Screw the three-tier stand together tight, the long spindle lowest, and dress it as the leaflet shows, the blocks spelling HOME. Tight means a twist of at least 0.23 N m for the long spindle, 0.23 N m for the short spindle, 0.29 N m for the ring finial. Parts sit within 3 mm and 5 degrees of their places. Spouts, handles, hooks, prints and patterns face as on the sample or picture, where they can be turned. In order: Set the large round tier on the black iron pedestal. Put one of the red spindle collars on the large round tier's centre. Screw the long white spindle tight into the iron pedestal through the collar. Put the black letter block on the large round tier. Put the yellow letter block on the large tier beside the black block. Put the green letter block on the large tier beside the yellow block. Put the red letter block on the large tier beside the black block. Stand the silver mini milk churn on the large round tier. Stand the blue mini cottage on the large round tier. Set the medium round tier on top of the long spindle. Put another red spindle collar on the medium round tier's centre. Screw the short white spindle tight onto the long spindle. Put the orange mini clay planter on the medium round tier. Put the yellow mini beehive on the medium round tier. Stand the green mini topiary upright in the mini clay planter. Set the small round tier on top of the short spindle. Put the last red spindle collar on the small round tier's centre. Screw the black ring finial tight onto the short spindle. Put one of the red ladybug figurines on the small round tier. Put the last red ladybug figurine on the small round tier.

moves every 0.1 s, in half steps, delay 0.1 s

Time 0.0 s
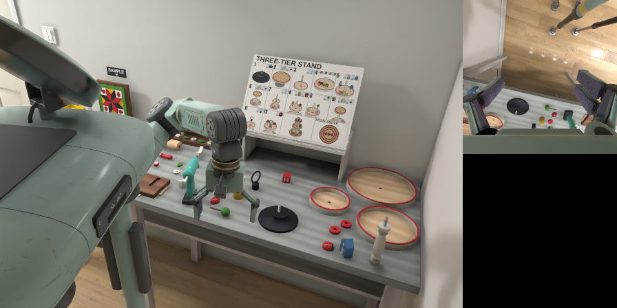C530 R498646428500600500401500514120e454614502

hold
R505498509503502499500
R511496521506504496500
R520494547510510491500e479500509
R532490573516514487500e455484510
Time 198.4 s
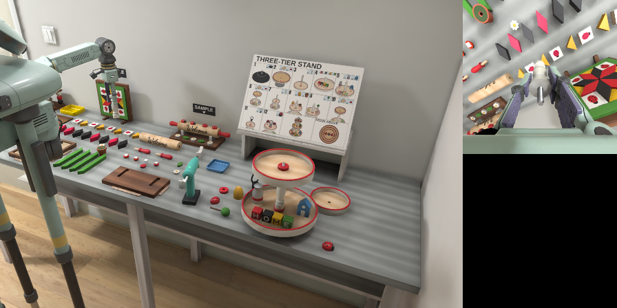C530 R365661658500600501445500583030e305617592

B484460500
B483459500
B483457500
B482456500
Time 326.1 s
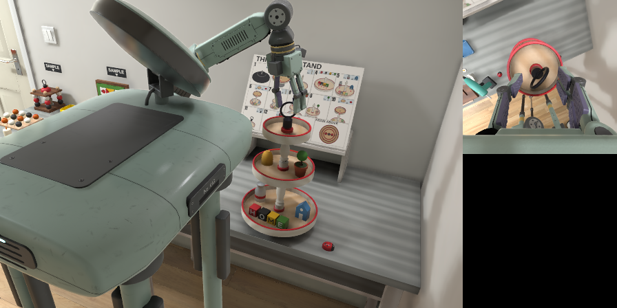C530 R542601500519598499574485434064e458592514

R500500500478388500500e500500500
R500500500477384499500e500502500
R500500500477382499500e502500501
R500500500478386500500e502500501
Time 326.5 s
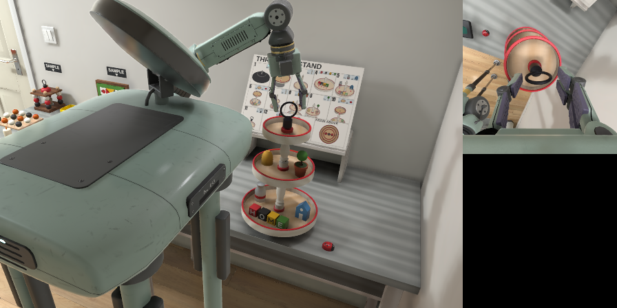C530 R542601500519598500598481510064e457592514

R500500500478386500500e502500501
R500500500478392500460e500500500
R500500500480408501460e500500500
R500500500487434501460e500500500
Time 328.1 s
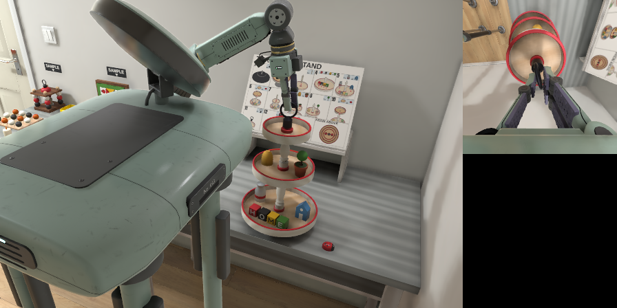C530 R542601501519598500546491588012e458592514

R499500497509544499500e520524521
R498500499513564501500
R500500500517586500500e524522520
R500500500519604501500e509510510
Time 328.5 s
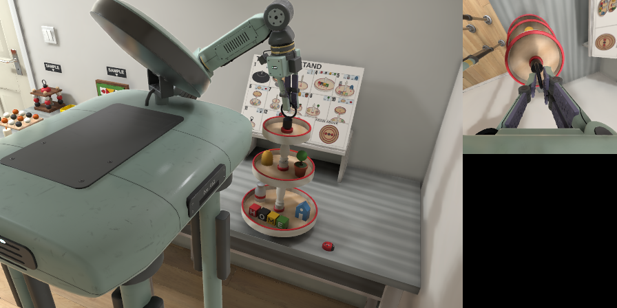C530 R542601500519598500574486565012e462596518

R498502499522612500500e501502503
R500502500523614501500e500500500
R499502502523614501500e500500500
R500500500523616501500e500500500
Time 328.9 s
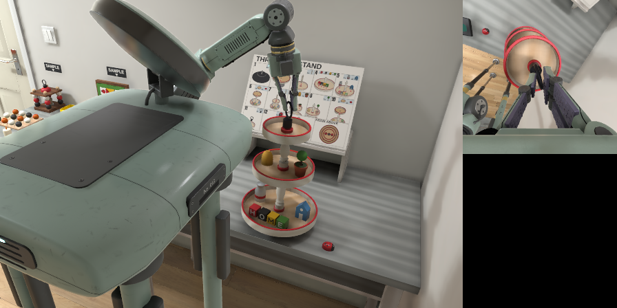C530 R542601500519598500598481491012e463598519

R500500500522614500500e498500499
R500500500522616500500e498500499
R499502502523614501500e498500499
R499502502523616501500e500502500
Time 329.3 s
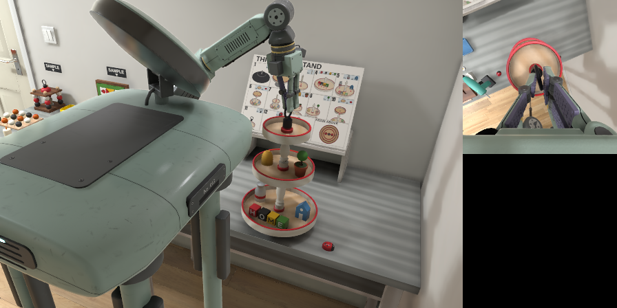C530 R542601500519598499560488421012e463598519

R499502502522612500500e500502500
R500500500522614500500e498500499
R500500500522614500500e497500501
R500500500522616500500e499500502
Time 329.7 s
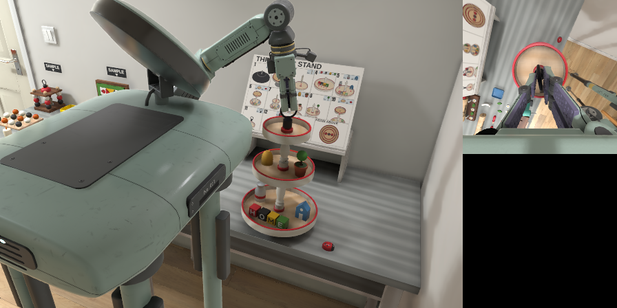C530 R542601500519598499484502401012e463598519

R500500500522614500500e500500500
R500500500522614498500e498500499
R500500500524614499500e498500499
R499500502523616501500e500500500
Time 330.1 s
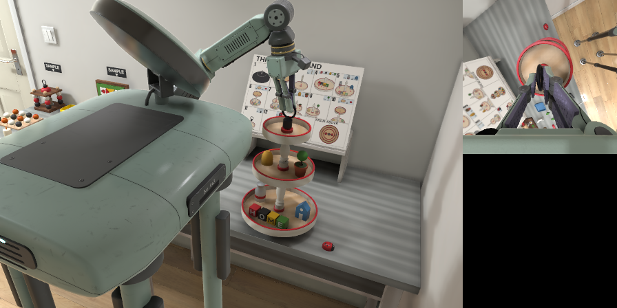C530 R542601500519598499418516445012e463598519

R499500502523614501500e500500500
R502500501522612500500e500500500
R502500501522616500500e500500500
R500500500522614500500e500500500
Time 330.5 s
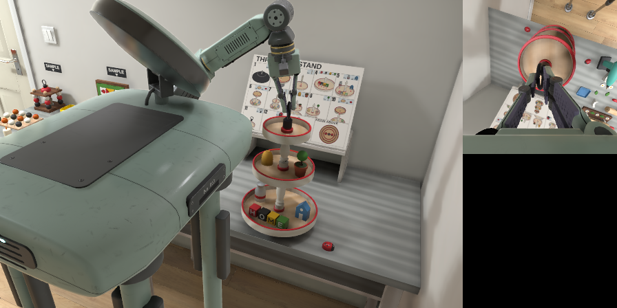C530 R542601500519598500403519514012e463598519

R500500500523614501500e500500500
R501500498523616501497e500500500
R501500498522614500505e500500500
R500500500522612500500e500500500
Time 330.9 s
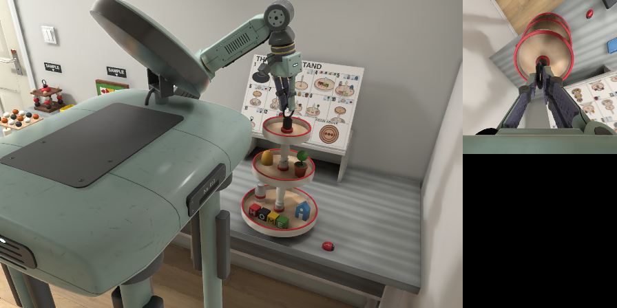C530 R542601500519598500452509587009e463598519

R500500500518590498500e498500499
R500500500513562501540e498500499
R500500500504524500540
R500500500498488499540
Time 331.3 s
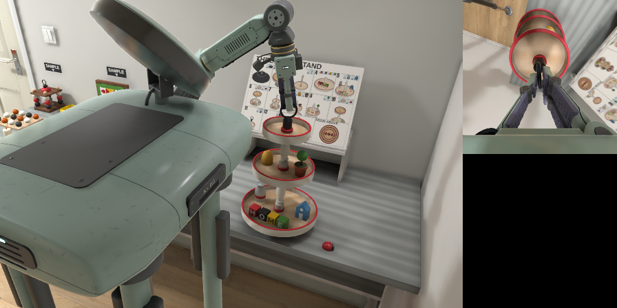C530 R542601500519598500507499600011e463598519

R500500500491456501540
R500500500487434501540e472470474
R500500500483412500533e472470472
R498500499481396499500e482484485
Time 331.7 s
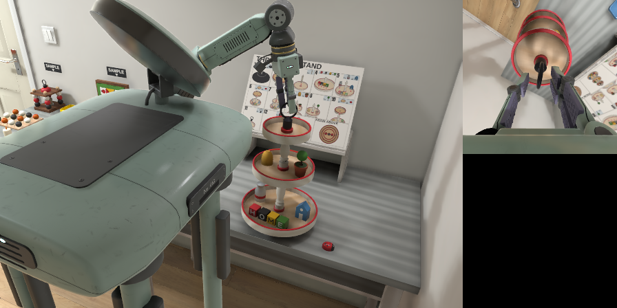C530 R542601500519598500472506596045e460594516

R500500500478390500500e495496496
R502500501477388499500e500500500
R500500500477386499500e500502500
R500498500478386500500e499502502
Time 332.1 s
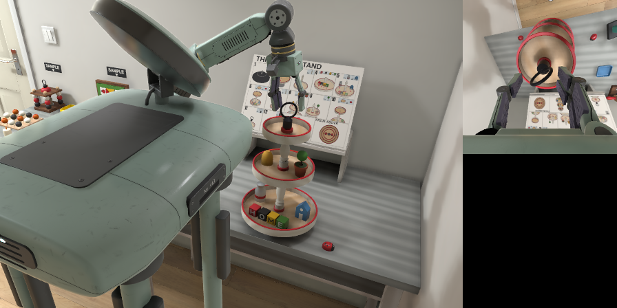C530 R542601500519598500413517547064e458592514

R500500500478384500500e502500501
R500500500478386500500e500500500
R500500500477386499500e500502500
R500498500477386499500e499502502
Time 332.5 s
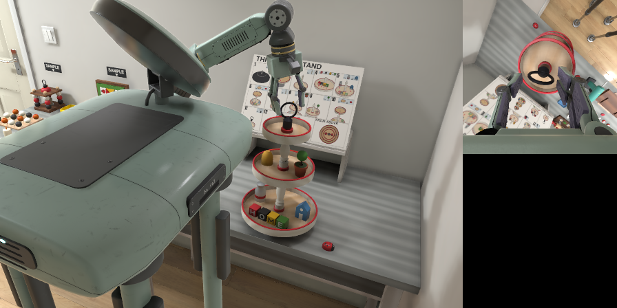C530 R542601500519598500408518466064e458592514

R500500500478384500500e499502502
R500500500478386500500e500500500
R500500500478388500500e500500500
R500500500477386499500e500500500
